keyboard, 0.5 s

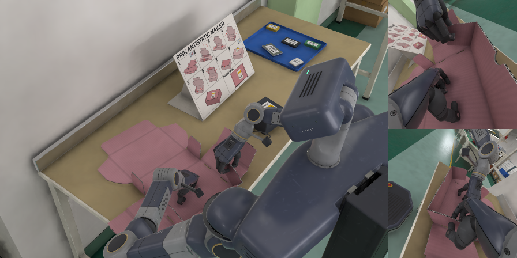R 126 1182 1009, 1 100 -1, -81 0 -58, 0, tips 19 35 106, 20 49 106, 6 48 67, -10 41 57, -22 41 52. L -11 1242 950, 0 100 1, -48 1 -88, 30, tips 14 -17 107, 16 -79 107, 6 -44 74, -10 -40 66, -22 -39 59. Base. Camera 1241, 0 69 72, 100 -1 0

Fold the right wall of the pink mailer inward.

R> a22 f39 w24 k4 l3 ring 0 2 -1 L> thumb 1 -3 -1 index 0 6 -2
